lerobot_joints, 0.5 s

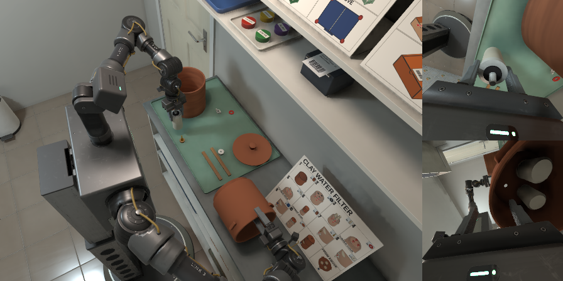R joints 70 61 -106 84 1 72 -33, 482 -281 207, -13 99 -7, 0 -7 -100, 70. L joints 101 62 -120 132 -66 -8 83, 366 358 139, 1 -9 -100, 96 28 -2, 54. Torso joints 853. Base. Camera 145 -629 1317, 22 54 -81, 93 -37 1
{"right_j1.pos": 69.9, "right_j2.pos": 60.6, "right_j3.pos": -105.9, "right_j4.pos": 83.7, "right_j5.pos": 1.4, "right_j6.pos": 71.5, "right_j7.pos": -32.7, "right_grip.pos": 64, "left_j1.pos": 101.3, "left_j2.pos": 62.2, "left_j3.pos": -120.4, "left_j4.pos": 131.9, "left_j5.pos": -66.2, "left_j6.pos": -7.8, "left_j7.pos": 82.6, "left_grip.pos": 49, "t1.pos": 853.0, "forward.pos": 0.0, "left.pos": 0.0, "turn_left.pos": 0.0}

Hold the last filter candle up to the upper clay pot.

{"right_j1.pos": 91.3, "right_j2.pos": 60.9, "right_j3.pos": -114.6, "right_j4.pos": 87.5, "right_j5.pos": -8.0, "right_j6.pos": 71.9, "right_j7.pos": -23.0, "right_grip.pos": 64, "left_j1.pos": 98.6, "left_j2.pos": 64.7, "left_j3.pos": -112.0, "left_j4.pos": 131.8, "left_j5.pos": -42.6, "left_j6.pos": 5.1, "left_j7.pos": 111.1, "left_grip.pos": 40, "t1.pos": 851.4, "forward.pos": -0.1, "left.pos": 0.0, "turn_left.pos": 0.0}
